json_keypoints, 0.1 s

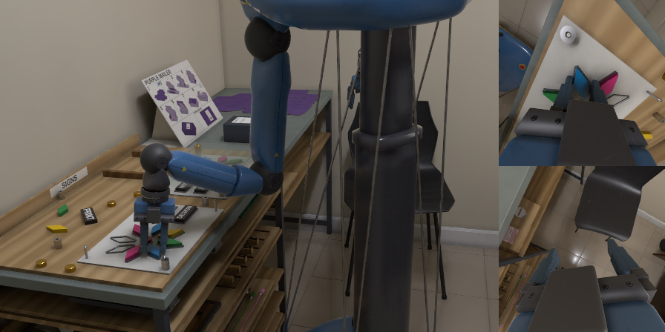R 441 -469 971, 41 -28 -87, -29 -94 17, 94. L 98 571 856, -2 15 -99, 50 86 12, 35. Base. Camera -1111 1067 1533, 78 -51 -35, -56 -83 -5
{"right": {"points": [392.0, -435.1, 1075.1, 458.0, -415.1, 961.6, 424.7, -522.5, 980.5]}, "left": {"points": [100.6, 552.7, 974.7, 112.2, 594.8, 859.6, 84.6, 547.4, 852.8]}, "base": [0.0, 0.0, 0.000]}

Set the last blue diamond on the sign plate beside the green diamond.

{"right": {"points": [392.0, -434.9, 1075.3, 458.0, -414.9, 961.7, 424.7, -522.2, 980.6]}, "left": {"points": [100.8, 550.6, 983.4, 112.7, 594.9, 869.2, 85.0, 547.7, 861.4]}, "base": [0.1, 0.0, 0.000]}
